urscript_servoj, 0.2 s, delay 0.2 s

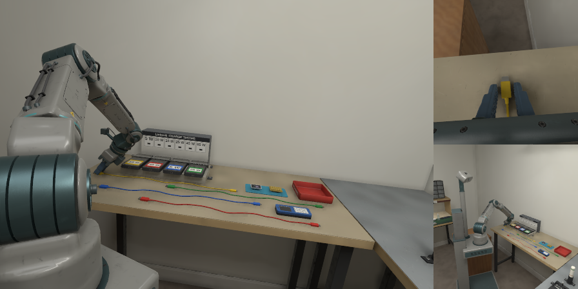R joints -52 56 -30 86 78 62 -126, 509 446 20, -19 58 -79, 95 32 0, 25. Torso joints 478. Base. Camera -110 -335 401, 89 38 -25, 41 -91 9
servoj([-0.9009, 0.9815, -0.5166, 1.5032, 1.3556, 1.0848, -2.1957])
rq_move(197)
set_torso([0.478])
set_base([0.000, 0.000, 0.0000])

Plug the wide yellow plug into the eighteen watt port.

servoj([-0.9001, 0.9888, -0.5134, 1.5009, 1.3612, 1.0793, -2.2005])
set_base([0.000, 0.000, -0.0002])
